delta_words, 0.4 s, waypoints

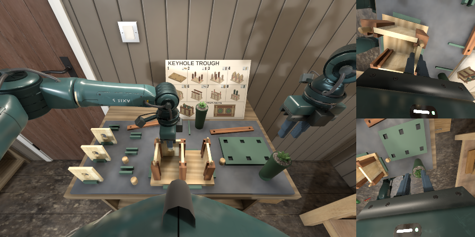R 326 328 267, 0 100 0, 100 0 0, 28. L -30 438 311, 1 100 0, -1 0 100, 8. Base. Head 0 45. Camera 558, 0 71 71, 100 0 0

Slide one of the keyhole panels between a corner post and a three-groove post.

R right 0 tipleft 1 L down 5 tipaway 0 open 20 B500500500
